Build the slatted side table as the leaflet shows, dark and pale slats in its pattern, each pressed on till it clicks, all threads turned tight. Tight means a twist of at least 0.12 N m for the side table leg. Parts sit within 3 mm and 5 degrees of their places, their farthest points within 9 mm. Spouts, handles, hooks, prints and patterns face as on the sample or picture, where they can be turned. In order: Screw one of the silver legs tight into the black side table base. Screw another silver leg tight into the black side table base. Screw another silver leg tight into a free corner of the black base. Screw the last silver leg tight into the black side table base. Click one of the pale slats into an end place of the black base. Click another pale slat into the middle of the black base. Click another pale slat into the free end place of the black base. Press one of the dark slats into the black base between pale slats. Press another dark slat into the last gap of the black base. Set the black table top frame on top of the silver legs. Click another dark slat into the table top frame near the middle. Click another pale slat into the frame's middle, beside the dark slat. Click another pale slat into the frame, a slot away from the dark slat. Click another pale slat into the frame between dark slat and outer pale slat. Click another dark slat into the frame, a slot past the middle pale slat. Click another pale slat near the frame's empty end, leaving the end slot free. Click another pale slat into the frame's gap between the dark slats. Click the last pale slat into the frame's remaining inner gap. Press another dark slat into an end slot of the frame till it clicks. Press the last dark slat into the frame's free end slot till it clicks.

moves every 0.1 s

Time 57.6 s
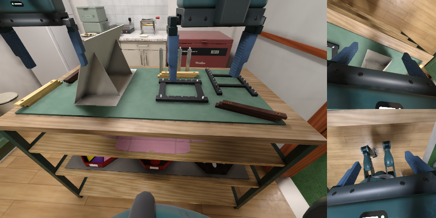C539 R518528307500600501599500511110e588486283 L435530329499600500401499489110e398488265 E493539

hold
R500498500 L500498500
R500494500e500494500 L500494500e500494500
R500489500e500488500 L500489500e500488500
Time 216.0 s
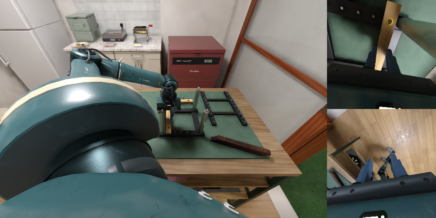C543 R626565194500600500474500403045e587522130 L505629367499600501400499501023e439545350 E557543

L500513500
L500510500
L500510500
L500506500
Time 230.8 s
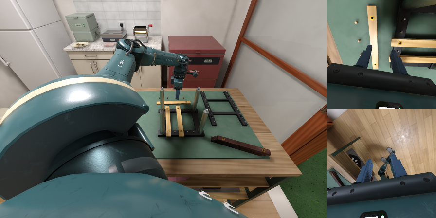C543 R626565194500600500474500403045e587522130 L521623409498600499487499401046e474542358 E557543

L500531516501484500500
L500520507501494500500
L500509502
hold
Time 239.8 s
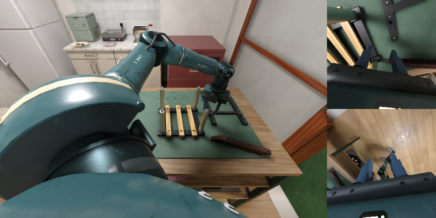C543 R626564194500600500474500403045e587522130 L559616369498600500585502447046e493535355 E557543

L554500463500550500500
L550500458500550500500
L546500454500550499500
L541500449500549499500
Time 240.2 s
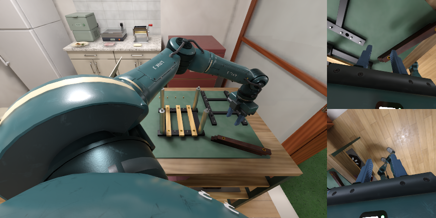C543 R626564194500600500474500403045e587521130 L583616350498600501520501402046e513537346 E557543

L535500448500545499500
L526501455500536500500
L518501467500526500500
L509500483500514500500
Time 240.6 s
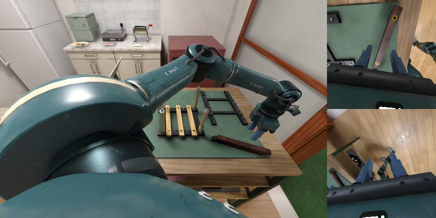C543 R626564194500600500474500403045e587521130 L595616331499600501467501406046e524539338 E557543

hold
hold
hold
hold
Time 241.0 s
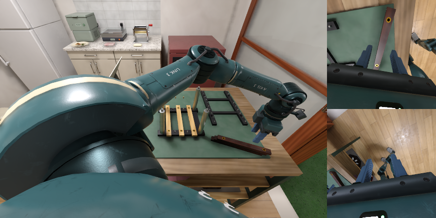C543 R626564194500600500474500403045e587521130 L595616330499600501463501407046e525539337 E557543

L499510499500500500488
L499521499
L499530498
L499532499
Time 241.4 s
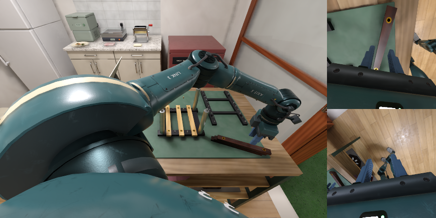C543 R626564194500600500474500403045e587521130 L595623329499600501463500407034e525543337 E557543

L499529499
L500521499500500499500e502509496
L500511500e501503498
hold
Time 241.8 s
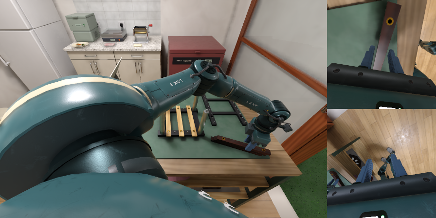C543 R626565194500600500474500403045e587522130 L595633329499600501463501407034e526549335 E557543

hold
hold
L500499500500500500466
hold
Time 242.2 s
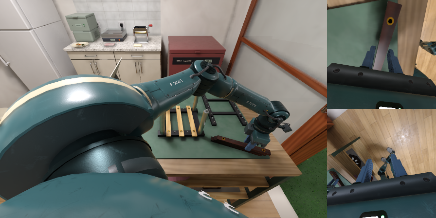C543 R626565194500600500474500403045e587522130 L595634329499600501463501407026e526549335 E557543

hold
hold
hold
hold
L498486501500499500500
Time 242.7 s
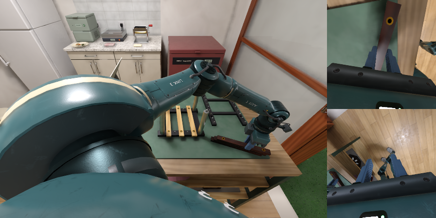C543 R626565194500600500474500403045e587522130 L594633329499600501463501407023e526549335 E557543

L494470503500496500500
L484457510500488500500
L472453515500481501500
L466452519499477500500
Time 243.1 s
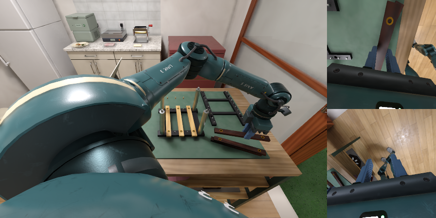C543 R626565194500600500474500403045e587522130 L587615334500600501482501402023e518538343 E557543

L464452520499476500500
L463452520500475501500
L464453520500475501500
L464455521500475501500e460476511
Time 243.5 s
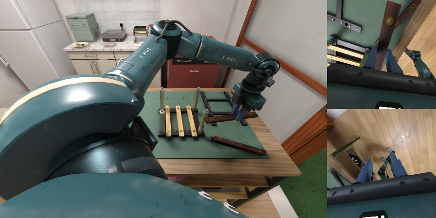C543 R626565194500600500474500403045e587522130 L572595343500600501518501402023e501527351 E557543

L463461521500475501500
L462475521500474501500
L460490523499473500500
L455498526499469500500
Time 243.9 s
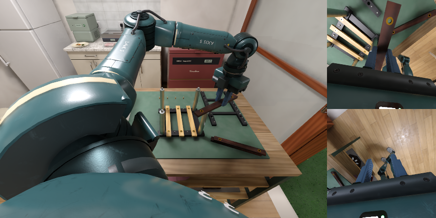C543 R626565194500600500474500403045e587522130 L558586351500600501549501413023e483523355 E557543

L450500529500466500500
L448500530500465501500
L447504529500465501500
L453517526500468501500
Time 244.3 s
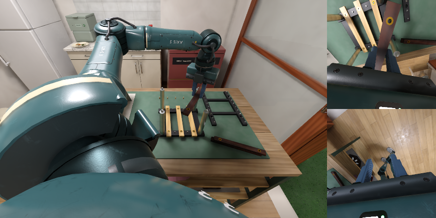C543 R626565194500600500474500403045e587522130 L534588365499600501588501453023e462527356 E557543

L458533524500471501500
L465545520500475500500
L470551518500479500500
L474554515500482500500
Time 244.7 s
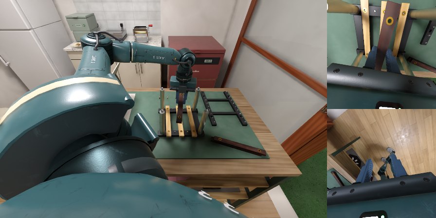C543 R626565194500600500474500403045e587522130 L519607373499600500599501486023e450535354 E557543

L478553513500485500500
L485545509501490500500
L493533504501495500500
L498518501
